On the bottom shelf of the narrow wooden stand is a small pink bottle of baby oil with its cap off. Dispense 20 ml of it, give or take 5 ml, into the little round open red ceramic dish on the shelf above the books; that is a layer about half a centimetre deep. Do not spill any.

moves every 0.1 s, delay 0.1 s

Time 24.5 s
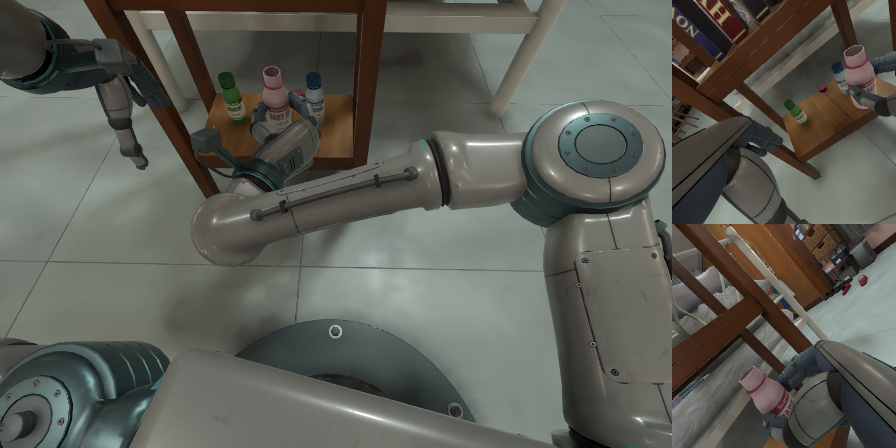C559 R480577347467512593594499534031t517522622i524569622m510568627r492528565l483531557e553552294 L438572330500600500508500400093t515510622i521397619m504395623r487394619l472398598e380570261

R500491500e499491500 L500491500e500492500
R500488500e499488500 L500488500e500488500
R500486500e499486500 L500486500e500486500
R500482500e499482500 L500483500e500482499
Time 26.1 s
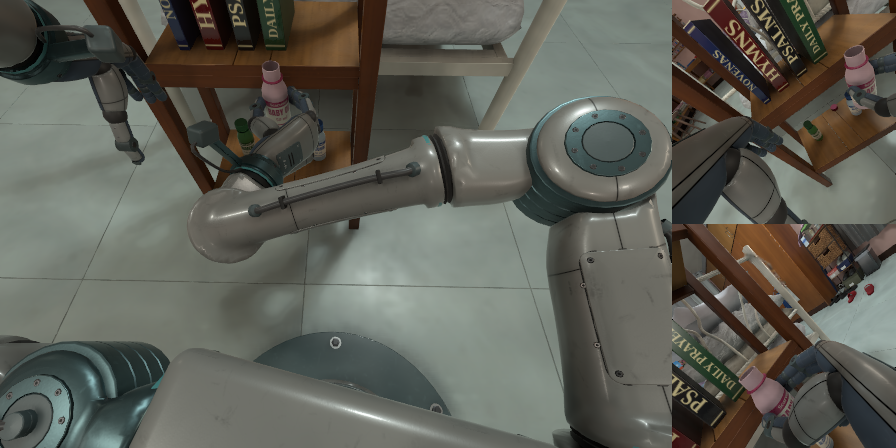C559 R480575348467512593594499534031t517522622i524569622m510568627r492528565l483531557e553551294 L438570330500600500508500400093t515510622i521397619m504395623r487394619l472398598e380569263

R500481500e500481500 L500481500e500481500
R500481500e499481500 L500481500e500481500
R500481500e499481500 L500481500e500481500
R500481500e500481500 L500481500e500481500
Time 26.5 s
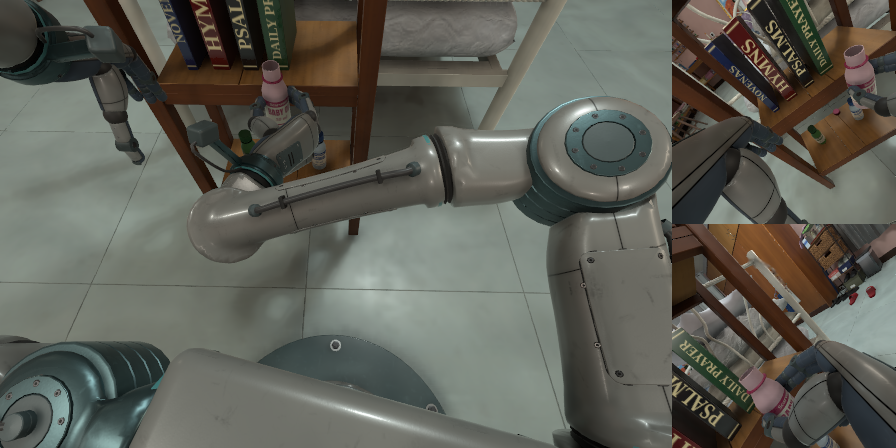C559 R480575348467512593594499534031t517522622i524569622m510568627r492528565l483531557e553551294 L438570330500600500508500400093t515510622i521397619m504395623r487394619l472398598e380569263

R500481500e500481500 L500481500e500481500
R500480500e500480500 L500480500e500481500
R500481500e500481500 L500481500e500481500
R500480500e500481500 L500481500e500481500
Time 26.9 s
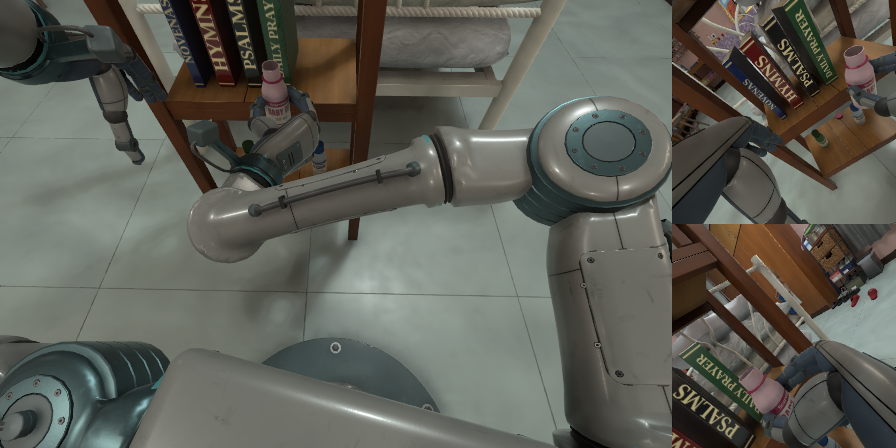C559 R480575348467512593594499534031t517522622i524569622m510568627r492528565l483531557e553551294 L438570330500600500508500400093t515510622i521397619m504395623r487394619l472398598e380569263

R500481500e500481500 L500481499e500481500
R500480500e500480500 L500480499e500480500
R500481499e499480500 L500481500e500481500
R500481500e499480500 L500481501e500481500
